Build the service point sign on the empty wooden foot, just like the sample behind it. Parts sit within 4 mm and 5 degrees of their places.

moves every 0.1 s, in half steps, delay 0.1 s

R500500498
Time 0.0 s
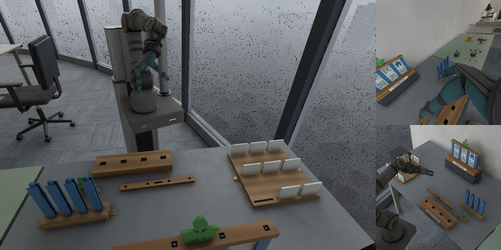C534 R475561400549564441415520451080t513490603i518589604m503590605e435533510

R500496498
R500484498e500484500
R500468498e500466500
R500450498e500450500
R500438498e500446498
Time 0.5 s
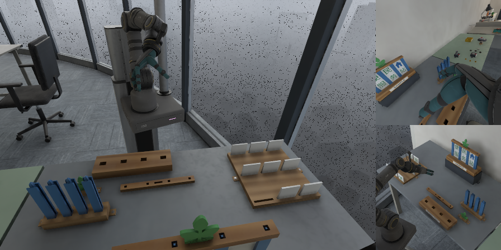C534 R475559400549564441415520451080t513490603i518589604m503590605e435531510

R500436498e500446498
R500440498e500446498
R500444498e500446500
R500446498e500446500
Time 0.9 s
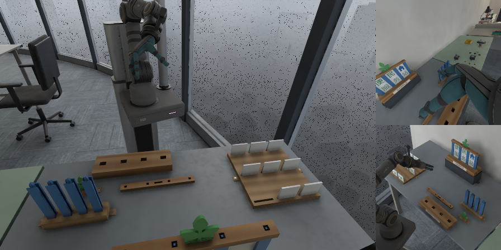C534 R475548400549564441415520451080t513490603i518589604m503590605e435521510

R500448498e500446500
R500448496e500446500
R500452496e500448500
R500462496e502450502
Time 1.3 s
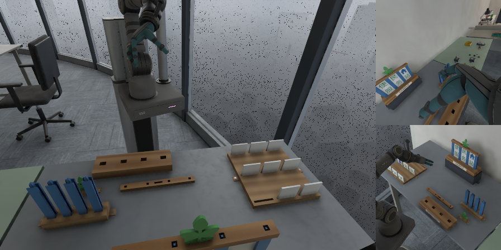C534 R475538400549564441415520451080t513490603i518589604m503590605e435512510

R500478498e500466502
hold
hold
hold
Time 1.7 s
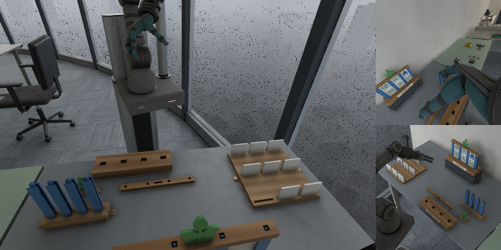C534 R475534400549564441415520451080t513490603i518589604m503590605e435505510

hold
hold
R503512484502494502500t500505501i500495501m500495500
R507530465504486506500t500510501i500490501m500489500
R513560437509474513500t500511501i500488501m500488500
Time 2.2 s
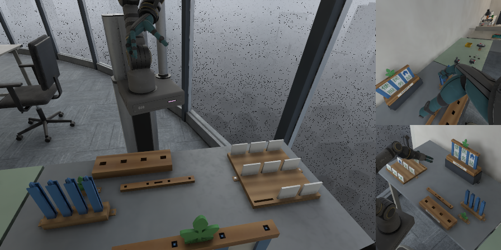C534 R475534399550564442416520450080t513492604i518586605m503587605e435505510

R515586414512464519500t500513500i500488500m500488500
R514608405512458523500t500512500i500489500m500488500
R508620405512456525500t500511500i500490500m500489500
R501628414508456529500t500509500i500494500m500496500
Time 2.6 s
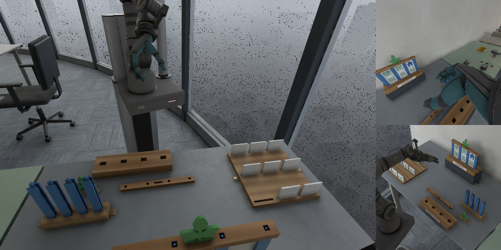C534 R478550386553574457426514434052t513507605i518571606m503572605e439501498

R495632420507456532500t500502500i500499500m500499500
R486636429503456536500t500504500i500497500m500498500
R479638438501456538500t501515498i500489499m500493499
R472630450499458538500t500502500i500498500m500499500
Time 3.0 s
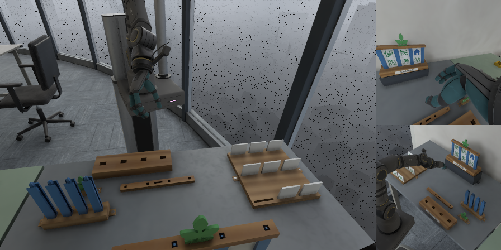C534 R477573373546585474444505417041t513513605i518566606m503568605e447499478

R469618460499460536500t500497500i500502500m500499500
R465612471499460536500
R460608475497458538500
R456602478495456543500
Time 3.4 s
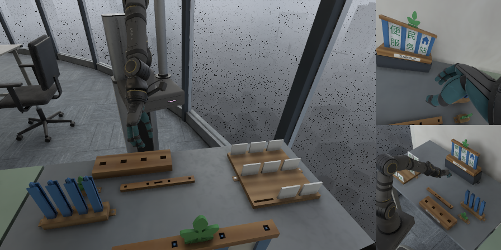C534 R471595367532593483466494406039t513514604i518566606m503566605e454504462

R448592480492454547500
R442586483492452549500
R435582489494454551500
R429576496498460550500e564584453
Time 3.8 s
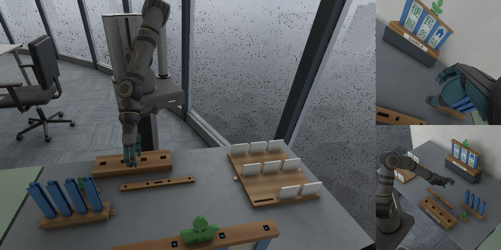C534 R462612364509598485497485401040t513513604i518566605m503566605e473515452

R412570501502474552500
R392564507506486552500
R372552511509496555500
R366538511511502557500e526574470
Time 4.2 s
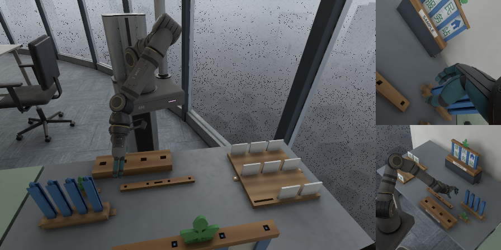C534 R445624364481597486517489402040t513513604i518566605m503566605e483529445

R380524508508502553500
R404514504506500546500
R436512501502500528500
R464514499501500514500
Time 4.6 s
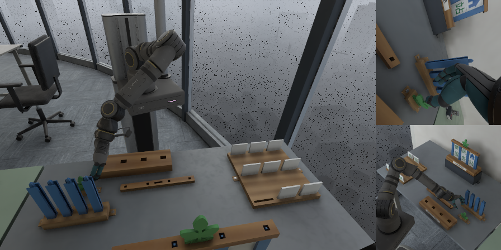C534 R425628365452587490518499402040t513513604i518566605m503566605e487541440

R484512497
R494510499
hold
hold
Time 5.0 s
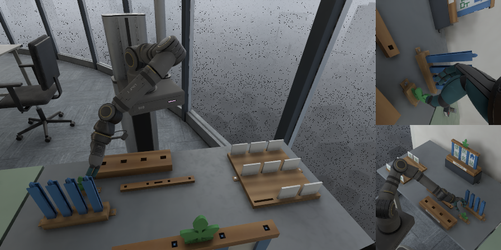C534 R421630365449586491518500402040t513513604i518566605m503566605e487545438

hold
R494506499t500504500i500496500m500497500
R488514499t500505500i500495500m500495500
R478530498498500502500t500505500i500495500m500495500
R472540496t500505500i500494500m500495500
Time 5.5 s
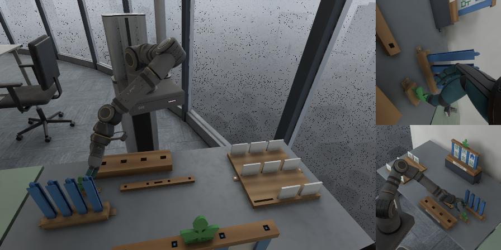C534 R420631365449586491518500402034t513516605i518563606m504562605e487547437

R468548497498498504500t500504500i500494500m500495500
R466550497t500504500i500494500m500495500
R472544496t500504500i500494500m500495500e489554483
R476536496t500504500i500494500m500495500e487546485
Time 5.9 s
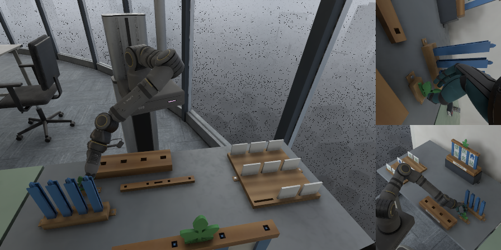C534 R415640364447584490519500402023t513520605i518556606m504557605e486556434

R486522495t500505500i500494500m500495500
R492512499t500505500i500494500m500495500
Rt500505500i500494500m500495500
Rt500505500i500494500m500495500
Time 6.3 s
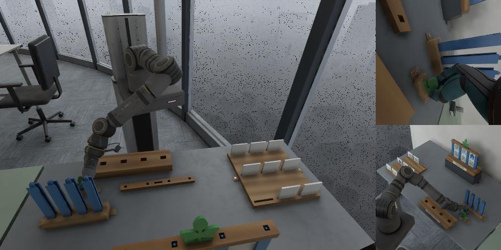C534 R412644364447584490519500402012t513525605i518549606m504551605e484562432

Rt500505500i500493500m500495500
Rt500505500m500495500
Rt500501500i500498499m500495500
R498498500t500505498i499495498m500500499
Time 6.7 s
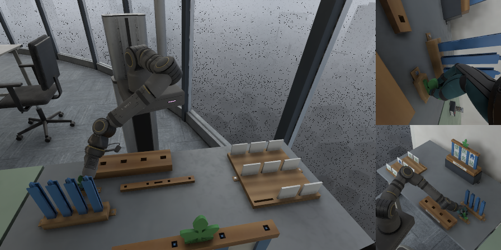C534 R412644364447584489519500402003t513529605i518544606m504545606e484562432

R498488500t500510497i499494498m500500499
R502476500t501514495i499493497m500499498
R520460502
R547452506
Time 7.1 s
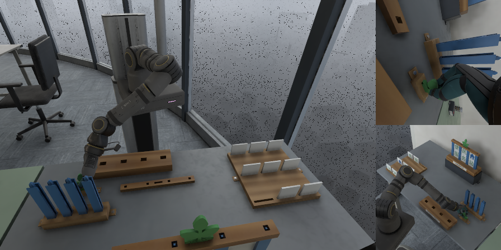C534 R412641364448584489519500402001t513529605i517543606m504544604e484560432

R581454511t501512496
R612466517t502512496e553446564
R630478519500502498500e556452574
R636488521e550456576
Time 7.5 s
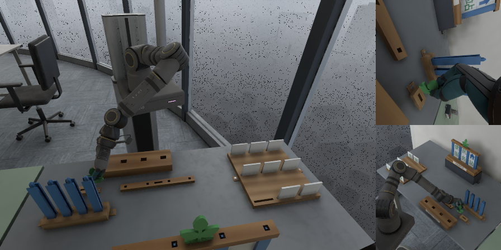C534 R427634366448584489519500402002t512529605i517542605m503545604e490551439

R638494521502502498500e540462571
R638500521e532466566
R638504519
R636508519t503513496i500495498
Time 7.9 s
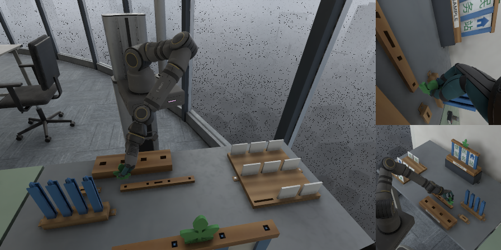C534 R451633370448585490518500402002t512529605i517542605m503545604e498544452

R628516518
R612522517502500498500
R577524512
R545520506
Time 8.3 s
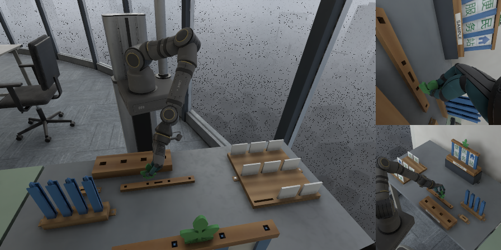C534 R473636373448585491518500402002t512529605i518541605m503545604e501542460

R516516503
R506510500
R500506500t504513496i500496498m500497499
R498504498
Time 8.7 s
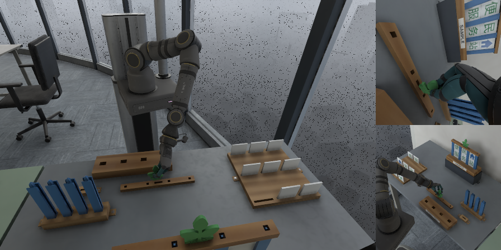C534 R477639374449585491518500402002t512529605i518541605m503545604e502544460

hold
hold
hold
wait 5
R500500498498502500500
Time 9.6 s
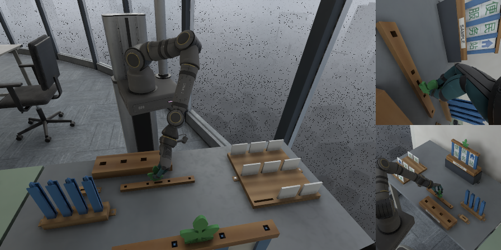C534 R476639374449586491518501402002t512529605i518541605m503544605e503544460

R500500498496506500500
R502502498492510499500
R504504498488514499500
R506506496488514499500
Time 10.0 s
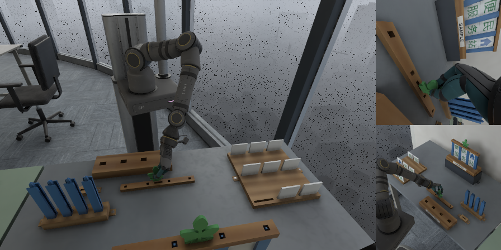C534 R477639374449585490514498401002t512529605i518541605m503544605e503546461

R504508496490514501500
R502512498
R498514498
R498512498t504513496m500497498
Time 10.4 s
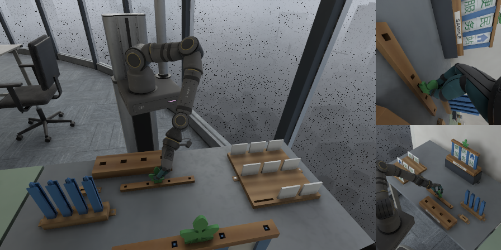C534 R477641373448585490507492401002t513529605i518542605m503544605e505551463

hold
hold
R500500500
hold
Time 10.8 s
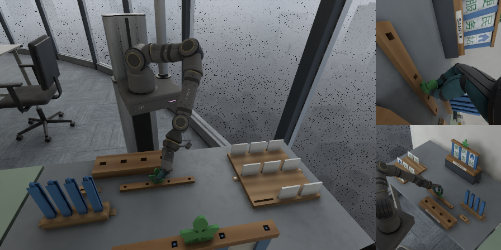C534 R477642373448585490507492401001t513528605i518542605m503544604e506552463

hold
R498502498
R498506498
R498508498502498500500
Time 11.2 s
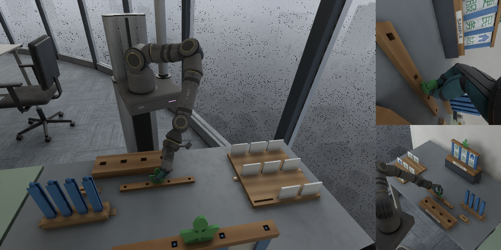C534 R477642373448585490507492401001t513529605i518542605m503544604e506552463

R498510498
R498506498502498500500
R498504498502498500500
hold
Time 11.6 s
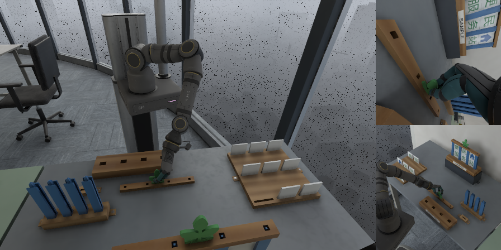C534 R477644373448585490508493401001t513529605i518542605m503544604e506553462

R500500500
hold
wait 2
R500498500t502510497i499497499m501498499
R500496500t501503499i500499500m500499500
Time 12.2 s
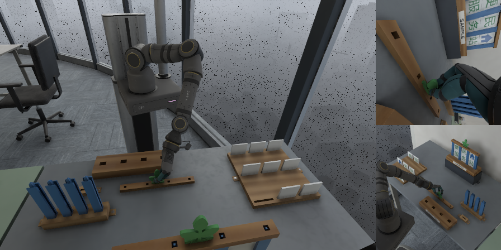C534 R477644373448585490509494401001t513529605i518542605m503544604e505553462

Rt500499500i500501500m500501500
R500496498t500498500i500501500
R504492500t500498500i500502501m500502500
R508484501t500498500i500503501m500503500
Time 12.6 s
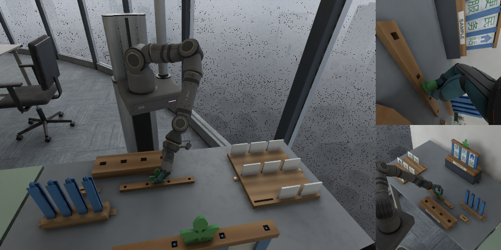C534 R477644373448585490509494401005t513526605i518542605m503545604e505552462

R518466503t500496499i500509500m500506500
R524450504500500496500t500491500i500516501m500512501
R516442503503498488500t500486500i500519499m500515501
R500446502506496477500t500483500i500520499m500516501
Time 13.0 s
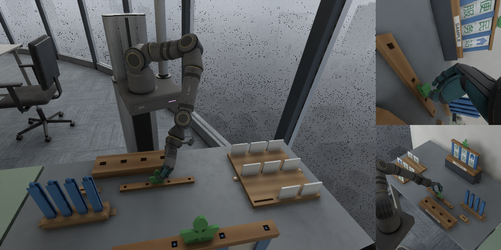C534 R481638374449585490509494401020t513521605i518553607m503553605e505548463

R482456497507494465500t500482500i500519499m500517501
R467468495509492459500i500515500m500516500
R459476493510492455500t500493500
R457482493510492455500t500498500
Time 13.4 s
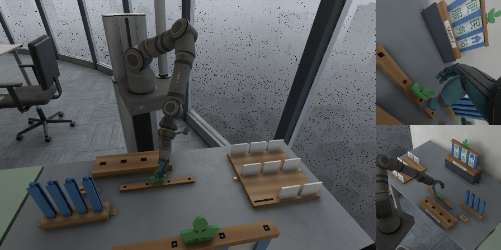C534 R478631374467594492512496401059t513502605i518575606m503573606e498534460

R457482493510492455500
R457484493510492455500
R457488492508492457500e375456442
R459494491509492461500e392476453
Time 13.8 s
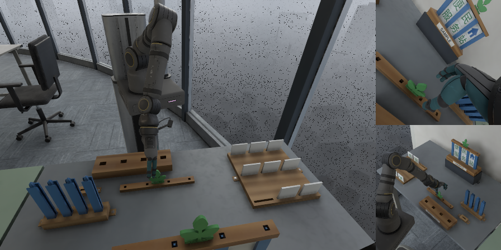C534 R472628373494600498516499401063t513501605i518577606m503577605e479522449

R469506495506494471500e431496466
R480512498505496484500
R492514501
R496510500502500498500
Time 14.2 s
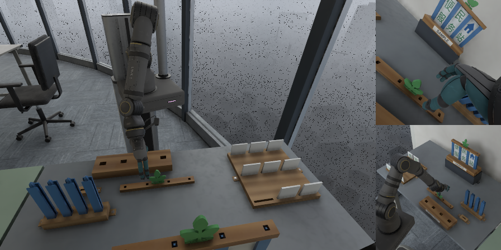C534 R468629372509600501519499402063t513501605i518577606m503577605e465519442

R500506500
hold
hold
hold
R500506498t500501500m500497500
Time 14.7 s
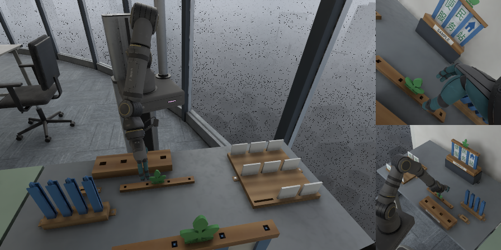C534 R468630372510599502519500402063t513501605i518577606m503577605e465520441

R500516498t500506500i500494500m500492500
R502532498t500510500i500490500m500489500
R502546500t500510500m500495500
R504554500t500508500i500498500m500495500
